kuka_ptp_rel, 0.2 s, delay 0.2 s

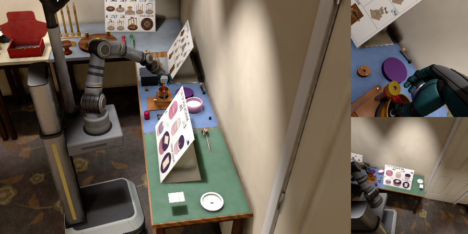R joints -64 24 -35 107 -17 22 49, 489 235 129, 0 0 -100, 100 1 0, 31, tips 13 18 104, 20 62 106, 5 61 105. Torso joints 487. Base. Camera 28 -1488 1275, 23 75 -62, 96 -29 0

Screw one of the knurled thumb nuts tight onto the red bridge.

PTP_REL {A1 -2.35, A2 -3.72, A3 -0.01, A4 5.16, A5 -1.89, A6 -2.31, A7 -0.96}
GRIP(29.5)
SET_base({forward -0.1, left -0.3, turn_left -0.07})
